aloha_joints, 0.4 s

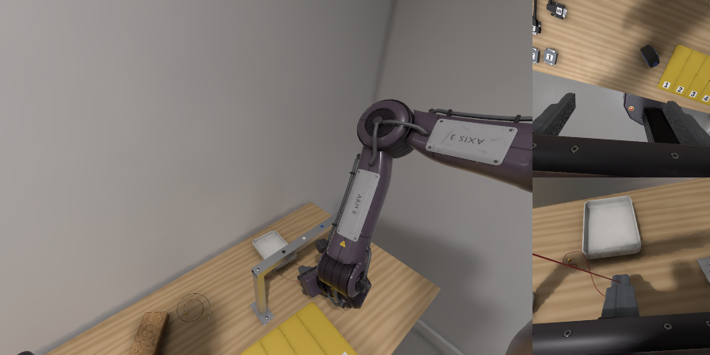R joints 89 11 -147 104 -56 -60 -152, 483 -186 51, 73 -23 -64, -30 -95 0, 0. L joints -23 129 27 116 -72 31 138, 424 321 344, 0 0 -100, 0 -100 0, 110. Torso joints 810. Base. Camera 245 194 671, 59 -60 -55, -73 -68 -4
[-0.397, 2.253, 0.473, 2.021, -1.249, 0.541, 2.408, 1.00, 1.556, 0.196, -2.561, 1.813, -0.977, -1.044, -2.646, 0.00, 0.810, 0.000, 0.000, 0.000]

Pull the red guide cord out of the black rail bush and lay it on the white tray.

[-0.397, 2.254, 0.473, 2.021, -1.249, 0.541, 2.408, 1.00, 1.556, 0.196, -2.562, 1.813, -0.973, -1.042, -2.648, 0.00, 0.810, 0.000, 0.000, 0.000]
